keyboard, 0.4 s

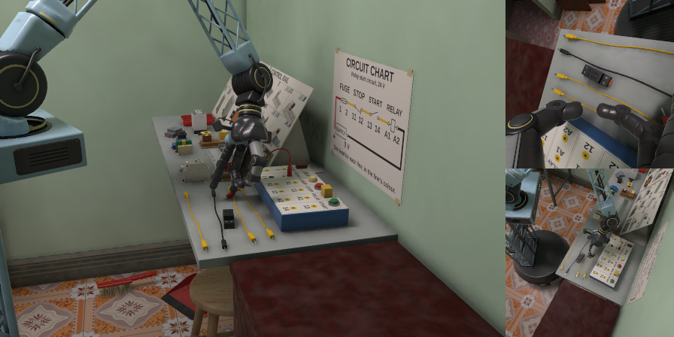R -22 485 1227, -7 85 -53, -48 43 76, 20, tips 0 -22 158, 30 125 156, 0 20 161, -30 125 156. Camera 565, 0 34 94, 100 0 0

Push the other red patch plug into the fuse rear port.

> a10 f4 s21
